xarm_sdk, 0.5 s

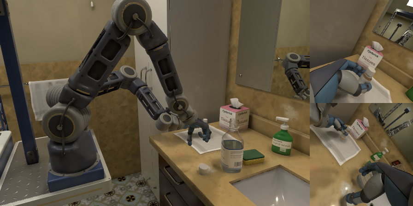R 667 -156 114, 0 0 -100, 100 5 0, 61, tips 13 2 104, 20 76 105, 5 76 105, -8 34 56. L 842 46 72, 71 -67 -23, -67 -74 7, 23, tips 12 -21 104, 20 -56 105, 6 -57 105, -9 -36 47. Camera 208 -820 519, 37 88 -29, 92 -39 -3
right.set_servo_cartesian([666.9, -155.6, 114.0, 179.9, -0.1, 92.7])
right.set_gripper_position(648)
right.move_thumb(12.6, 2.4, 104.4)
right.move_index(20.2, 76.3, 105.1)
right.move_middle(5.2, 76.4, 105.2)
right.move_ring(-8.3, 33.6, 55.5)
left.set_servo_cartesian([842.3, 46.1, 72.3, 162.8, -76.1, -25.8])
left.set_gripper_position(238)
left.move_thumb(11.8, -21.2, 104.3)
left.move_index(19.9, -56.0, 105.5)
left.move_middle(5.5, -56.8, 105.1)
left.move_ring(-8.6, -35.8, 47.2)

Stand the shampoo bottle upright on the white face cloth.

right.set_servo_cartesian([662.9, -187.4, 95.6, 180.1, 0.1, 114.7])
right.set_gripper_position(647)
right.move_thumb(12.7, 2.2, 104.4)
right.move_index(20.1, 76.5, 105.1)
right.move_middle(5.2, 76.6, 105.2)
right.move_ring(-8.3, 33.6, 55.6)
left.set_servo_cartesian([849.9, 42.4, 55.7, 163.3, -76.0, -26.0])
left.set_gripper_position(82)
left.move_thumb(13.9, -41.4, 97.5)
left.move_index(19.0, -44.4, 102.0)
left.move_middle(4.5, -47.4, 101.8)
